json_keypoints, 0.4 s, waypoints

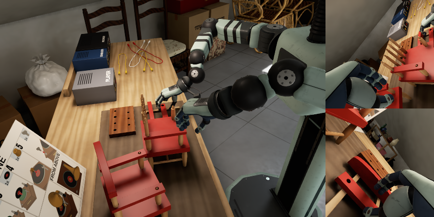R 525 -223 55, 30 -1 -95, 95 -3 30, 36, tips 13 15 105, 20 63 105, 5 63 105, -9 34 56. L 520 187 285, 15 -14 -98, -70 68 -21, 20, tips 13 -23 105, 18 -56 106, 4 -56 105, -10 -56 102. Base. Camera 663 666 714, -11 -80 -59, -98 18 -6
{"right": {"points": [489.6, -221.4, 169.3, 498.8, -221.8, 46.4, 552.1, -223.7, 63.1], "thumb": [12.7, 14.9, 104.5], "index": [19.6, 63.4, 105.5], "middle": [4.8, 63.3, 105.1], "ring": [-8.8, 33.6, 55.8]}, "left": {"points": [501.9, 203.9, 402.7, 506.1, 200.2, 281.2, 533.9, 173.0, 289.5], "thumb": [12.7, -23.2, 104.5], "index": [17.6, -55.6, 105.6], "middle": [3.5, -55.6, 105.2], "ring": [-10.4, -56.3, 102.2]}, "base": [0.0, 0.0, 0.000]}

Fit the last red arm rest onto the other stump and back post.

{"right": {"points": [490.4, -219.7, 168.7, 499.7, -220.2, 45.8, 552.7, -222.0, 62.4], "thumb": [12.8, 14.7, 104.5], "index": [19.5, 63.4, 105.4], "middle": [4.8, 63.4, 105.1], "ring": [-8.8, 33.6, 55.9]}, "left": {"points": [501.8, 204.2, 402.6, 505.7, 200.6, 281.0, 534.0, 173.0, 289.5], "index": [17.6, -55.8, 105.6], "middle": [3.5, -56.4, 105.4], "ring": [-10.5, -56.5, 102.2]}, "base": [0.0, 0.1, 0.000]}
